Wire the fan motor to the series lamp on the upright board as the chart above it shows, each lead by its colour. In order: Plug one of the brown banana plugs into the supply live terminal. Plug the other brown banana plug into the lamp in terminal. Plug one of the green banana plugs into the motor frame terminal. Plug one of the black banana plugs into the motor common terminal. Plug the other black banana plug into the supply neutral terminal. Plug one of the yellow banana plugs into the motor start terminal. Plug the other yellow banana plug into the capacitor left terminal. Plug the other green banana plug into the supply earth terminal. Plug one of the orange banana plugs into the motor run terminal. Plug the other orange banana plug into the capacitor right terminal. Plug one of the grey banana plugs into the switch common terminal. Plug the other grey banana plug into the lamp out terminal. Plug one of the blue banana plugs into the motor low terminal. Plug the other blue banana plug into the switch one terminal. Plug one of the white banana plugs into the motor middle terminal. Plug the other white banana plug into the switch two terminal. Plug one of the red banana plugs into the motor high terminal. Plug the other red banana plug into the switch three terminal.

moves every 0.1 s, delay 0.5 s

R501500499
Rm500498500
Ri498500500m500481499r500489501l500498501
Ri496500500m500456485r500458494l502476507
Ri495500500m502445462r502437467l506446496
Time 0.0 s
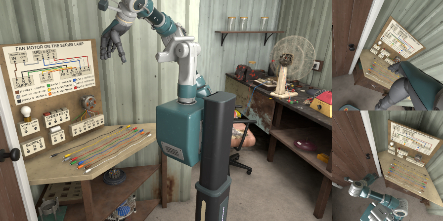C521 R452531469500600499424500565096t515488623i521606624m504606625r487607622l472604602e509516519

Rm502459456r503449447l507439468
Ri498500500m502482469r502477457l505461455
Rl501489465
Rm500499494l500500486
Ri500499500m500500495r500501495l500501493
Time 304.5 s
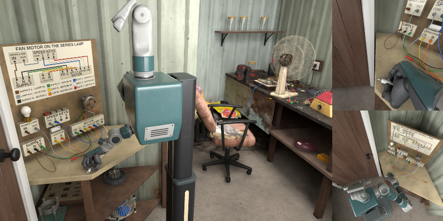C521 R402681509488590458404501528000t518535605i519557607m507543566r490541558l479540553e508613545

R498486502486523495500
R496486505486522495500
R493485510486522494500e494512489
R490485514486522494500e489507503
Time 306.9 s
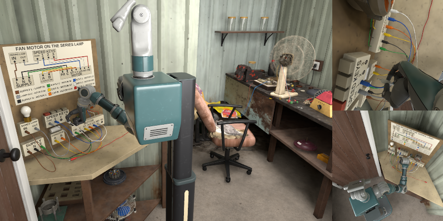C521 R359637560422549462534585540001t518535606i519557608m507545563r490543556l478541551e458630544

hold
Ri501496498m500499501l501499500
hold
R499499500
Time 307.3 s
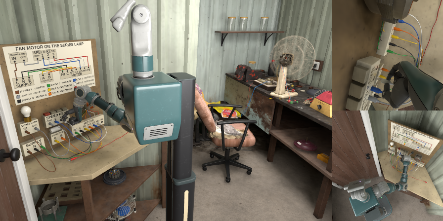C521 R353638564421549462534585541001t518535606i519557608m507545563r490543556l478542551e453628546

R497498502500498500500
R496497503
R497498503
R497499502501499500500
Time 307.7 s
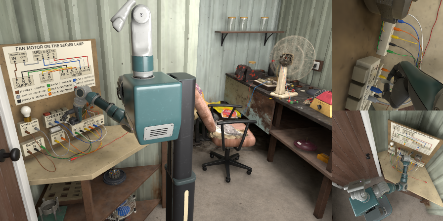C521 R353638564421549463534585541001t519535606i518557608m507545563r490543556l478542551e454628546

R498499501
R499499501
R500500500
Rt501505498i501494497
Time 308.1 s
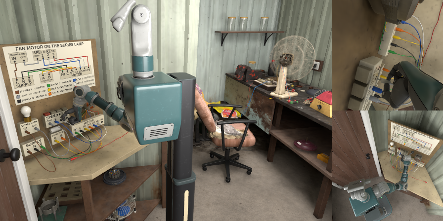C521 R352637565422549461533585541001t519535606i519557608m507545563r490543556l478541551e452627546

Rt501506497
Rt501507497i501493496m500501499
R500499500t502513493i503487492m500500501r500499501l500500501
R499499501t503521487i505480486
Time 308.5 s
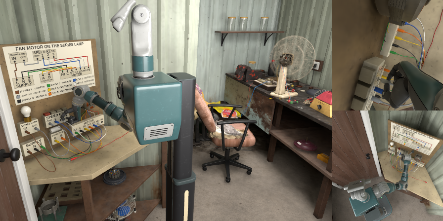C521 R351637566422549461533585542001t518535606i519557608m507545563r490543556l478541551e451626547

R497499502t504526482i506477481m500500501r500500501
R496499502m500500499r500501500
R494499503i506476481r500501499l500500499
R494498503
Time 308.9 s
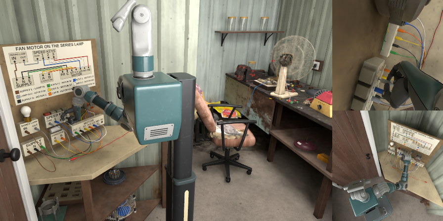C521 R351637566422549461532585542001t518535606i518557608m507545563r490543556l478541551e451626547

R494497503
R493497504
R492496505
R490495506
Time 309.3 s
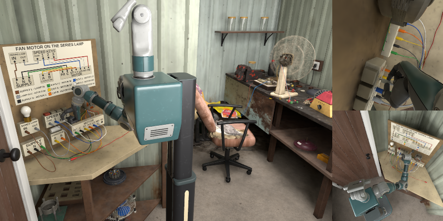C521 R350637567422549461533585542000t518536606i518556608m507545564r490543557l478541552e450626547

R491496504
hold
hold
hold
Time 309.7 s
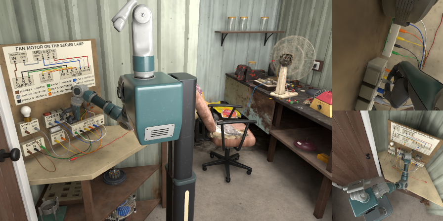C521 R349637567423550461533585542000t517537606i518557608m507545563r490543556l478541551e449625548

R497497501t503513492i503485491
R500498499t500499500i500499500
R501498499i500501500
Rt500498500i500502500
Rt500498500i500502500
Rt500497500i499502500
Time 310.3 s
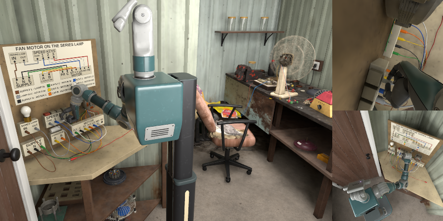C521 R348637568423550461533585542000t516537606i518557609m507545563r490543556l478541551e447624548

R501499498t501494500i499507499m500499504r500498503l501499503
Rt501496500m500500506r500497504
R501499498i499504499m500500506r500498507l501498506
R502499498t501499501i500500499m499500506l500499504
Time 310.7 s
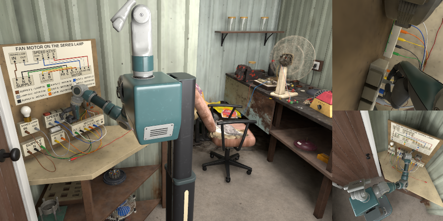C521 R348637568422549461533585542002t516535606i518559609m507545563r490543556l478541551e448625548

Rm499499505r500500504
Ri500499500r500500502l500500502
Rm500500502r500500502
Ri500499500r500500502l501500502
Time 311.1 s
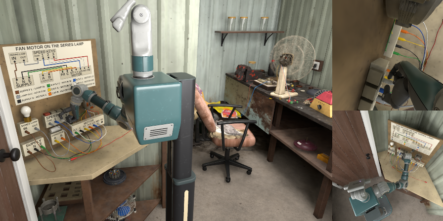C521 R347637568422549461533585542009t517530606i517565608m507544567r490541559l478540553e448625548

R508496499501500501500i500499500
R519489499504500502500
R533486497510501502500
R546487494516504501500e542508496
R552494501517507500500e547507494
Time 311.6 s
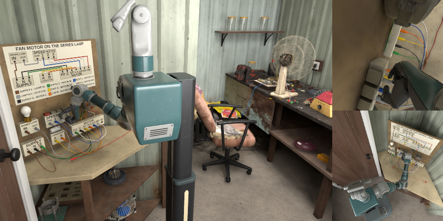C521 R348637567422549461533585542010t517529607i517566608m506543573r490540565l478539558e448625548

R551503515513510497500e543505492
R549510527508513495500e535502493
R546514532505514494500e531500494
R545515534505514493500
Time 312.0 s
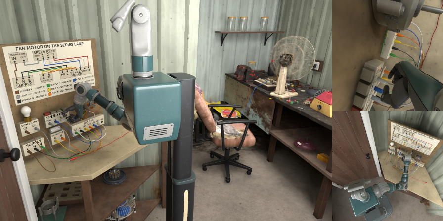C521 R355633567421551465531582548010t517529607i517565608m506543574r490540566l479539559e455627547

R544514535504514493500
R543514535503514493500e520497496
R542516535503514493500e519496498
R541516535503515493500e516496499
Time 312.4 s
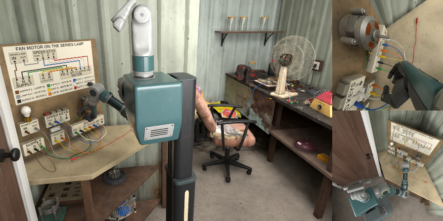C521 R377634574420558487542570558010t517529607i517565608m506543574r490540566l479539559e474629544

R541516536503515493500e512496500
R541516536503516492500e508495502
R541516535503517491500e504494504
R540517534502518489500e499494508
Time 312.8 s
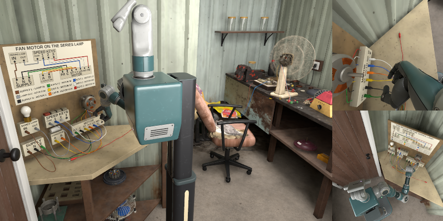C521 R396641590425566507560562551010t517529607i517565608m506543574r490540566l479539559e485629542

R539518534502520488500e493493512
R535517532501521487500e487492515
R528516526500522486500e479492518
R519514517498522484500
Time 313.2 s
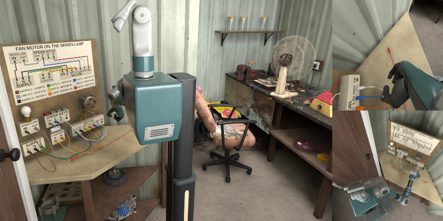C521 R415648608437573525576553538010t517529607i517565608m506543574r490540566l479539559e491627541

R509512508497522484500
R502510502496520484500
R499510500496518485500
R499510499497515488500
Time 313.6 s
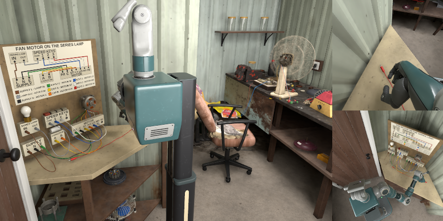C521 R433657624460581542591538515010t517529607i517565608m506543574r490540566l479539559e490624545

R499512499498512492500
R500510499498507495500
R500504498
hold
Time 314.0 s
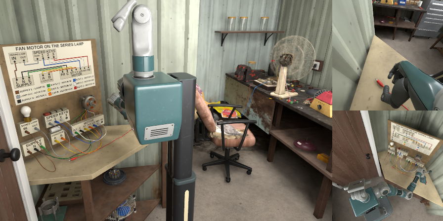C521 R439663629494589546597515483010t517529607i517565608m506543574r490540566l479539559e476621553

hold
hold
hold
hold
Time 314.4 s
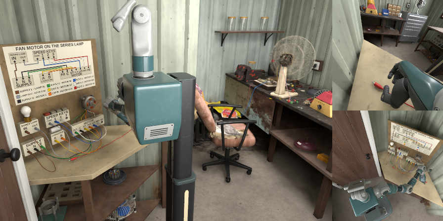C521 R440668629515590541594501466010t517529607i517565608m506543574r490540566l479539559e463619556

R499499500
hold
hold
hold
R501505502t500498500i500502500
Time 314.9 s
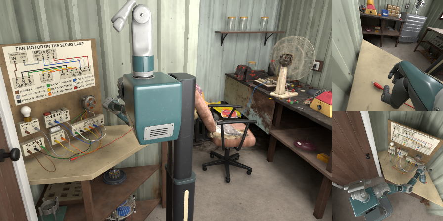C521 R440668629515590541594500466010t517529607i517565608m506543574r490540566l479539559e463619556

R503511505
R504517508
R504520509
R504520507
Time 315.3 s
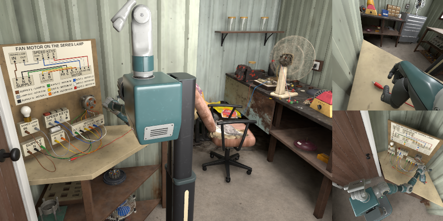C521 R440668629515590541594500466010t517529607i517565608m506543574r490540566l479539559e462619556

R503518504
R502513502
R501508500501500500500
R500504498
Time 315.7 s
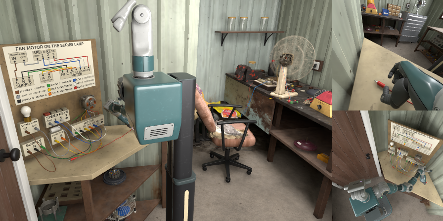C521 R441674632515590541594500466013t517527607i517567608m506543574r490540566l479539559e460618556

hold
R501500498
Rt500503500i500497500
Rt500505500i500495500
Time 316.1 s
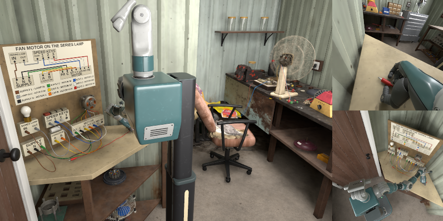C521 R442681635515590541594500465013t517527607i517567608m506543574r490540566l479539559e455617557

hold
Ri501495500
Ri501495500
Rt499501500i500495500
Rt499502500i500495500
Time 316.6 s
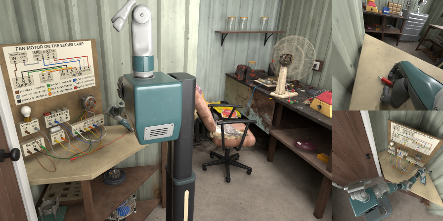C521 R442682635515590542594500465011t518529606i518566608m506543574r490540566l479539559e454617557

Rt499503500i500495500
Rt500500499i500499499
Rt501503498i501496498m500500499r500500498l500500499
Rt501507496i502493496m500500497r500500497l500500497
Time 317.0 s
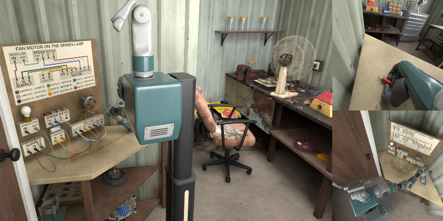C521 R442682635515590542594500465004t518532606i519560608m506543574r490540566l479539559e454617557

Rl501500497
Rt500504498i500497498m500500497r500500497
Rt500501500i499498499m500500497r500500497l501501498
Rm500500497l500500498
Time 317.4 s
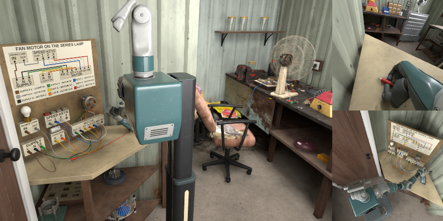C521 R442682635515590542594500465003t518533606i518557608m506543574r490540566l479539559e454617557

Rt500502499m500500497r500500497l500500498
Rt500501499m500500497l500500498
R501498498m500500497r500501497l500501498
R501487494499499501500m500500497
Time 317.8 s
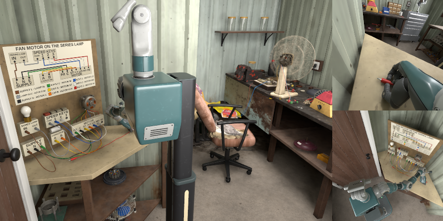C521 R442682635515590542594500465001t518535605i519557607m506544570r490540562l479539556e454617557

R502474489497496502500m500501498l500501499e525502501
R504465484492490505500t500504499i501495498r500501499l500501499
R505463480487484507500i501494497m500501499r500501499
R503469480486480509500t501506498i502493497l500501499
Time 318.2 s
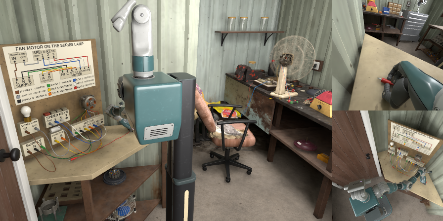C521 R442682635515590542594500465001t518534606i518557607m506544566r490540559l479540553e454617557

R499478483486479510500t501507497i501492496r499501499
R494485485487479510500t501508497i501492496
R489489486488479511500t501509496i501491495
R484493487490479513500t501506498i501494497m500500499r500501499e512499498
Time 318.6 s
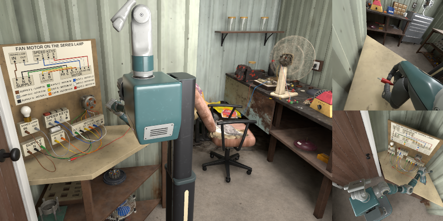C521 R442671629506593535597503475001t518534606i518557608m506544564r490541557l478541552e466618556

R479496488491479514500t501503499i501496498e509500498
R475498488493479515500e504502497
R472500489494479516500m500500501
R468502490495479516500t501504498
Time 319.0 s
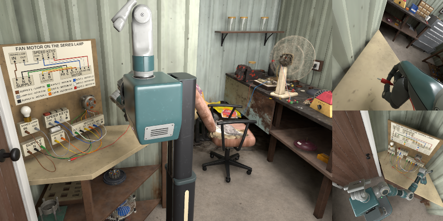C521 R440662622484598514599515505001t517535606i519556608m506545563r490542557l478542551e480619554

R465505493497479516500
R460508498502480516500
R456510505507483515500t501505498i501495497
R457511514513490511500t501506497i501494496
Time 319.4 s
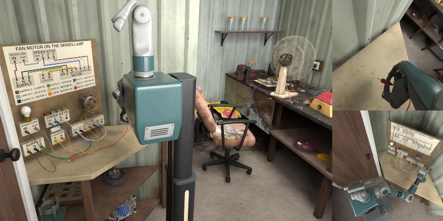C521 R430660616462592493587538532002t518534606i519556608m506545562r490543556l478542551e484619552

R462511520515496507500t501507497i501493496m500500499
R471508519512500504500t501508496i501492495
R479503515507501502500t501509496e483495508
R489501508
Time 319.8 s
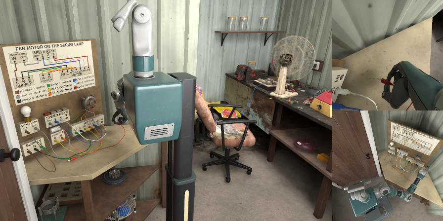C521 R413663614447581478562556555002t518534606i519556608m506545563r490543556l478542551e482622550

Rt501508497i501492496
R501499499t501505498i501495497
Rt501504499i501496498
Rm500500501
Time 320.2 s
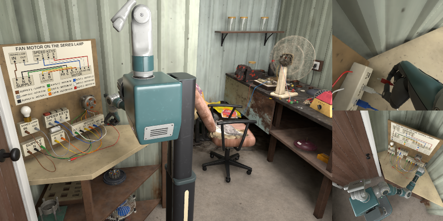C521 R398667622440579487553551567001t518534606i519556608m506545563r490543556l478542551e474624550

hold
R498500500501499500500
R495499503501497501500
R493499504501497501500
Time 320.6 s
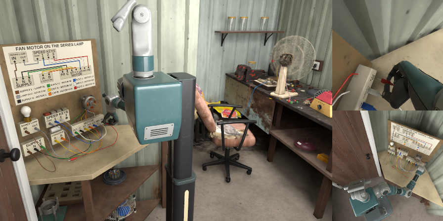C521 R396667623440579489553550568001t518534606i519556608m506545562r490543556l478542551e472623552

R495499503
R496499501501499500500
R497499501
R498499501500500500500
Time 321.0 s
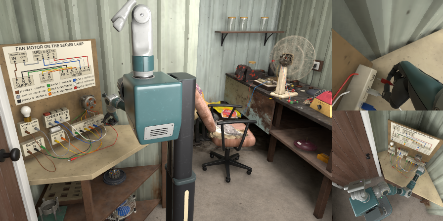C521 R396667624440579489552550569002t518534607i519556608m506545563r490543556l478542551e472623552

hold
hold
hold
R498499500t502508496i501492496m500500501r500499501l501499501
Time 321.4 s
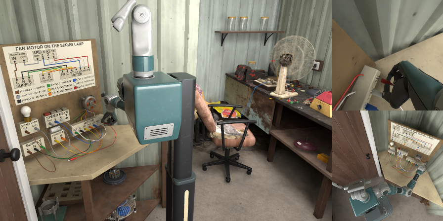C521 R394667625439579488550550571002t518534607i519556608m506545563r490543556l478542551e470622553

R497499500t503512494i502489494
R496499501t503516491i503486491
R495499501t503518490i504483489m500500499r500501499
R494498501t503520488i504481486l500501499
R493498501t504522486i505479484
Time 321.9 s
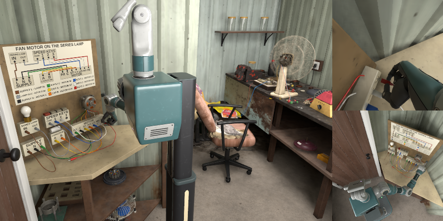C521 R393667626439579488550550571002t517534607i519556608m506545563r490543556l478542551e469621553

R492498502t505524484i506477482
R491497502t505525483i506476481
R491496501
R490496502
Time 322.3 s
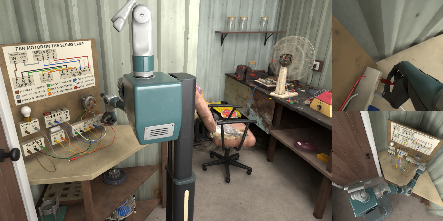C521 R392667626439579488550550570000t517535606i519556608m506545564r490542557l479541552e468621554

hold
hold
R495497500t503519488i504480486
R499498499t501507496i501492496
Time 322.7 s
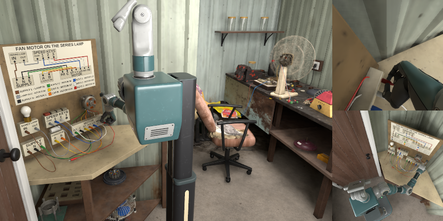C521 R391667627440579488551550570000t517536606i519556608m506545563r490543556l478542551e466620554

Rt500499500i500500501
Rt500499500i500501500
Rt500498500i500502500
R498499498t500497501i500502499
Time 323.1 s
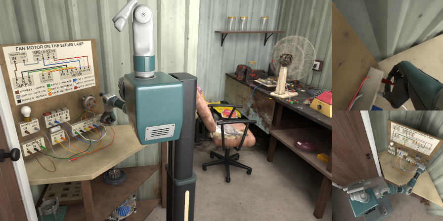C521 R391667627440579488551550570000t516536605i518557608m506545563r490543556l478542551e465620555

Rt500494501i499506499m500500502r500499501l500499501
Rt501495501i499506499m500499506r500500503
Rt501498500i499505499m500500506r500499504l501498505
R503498498t501500500i500501500m500500506r500499503l500499503
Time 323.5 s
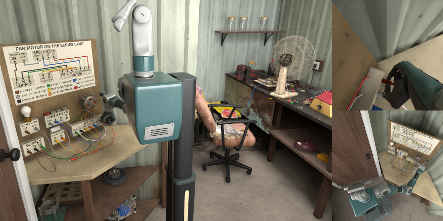C521 R390666627439579488551550570002t516535606i518558609m506545563r490543556l478542551e466620554

R511491496501497500500m500500505r500498506l501499506
R520483492503493500500m500499504
R527480480506486501500i500499500r500499505l501499504
R529482466509480501500m500500502r500500502
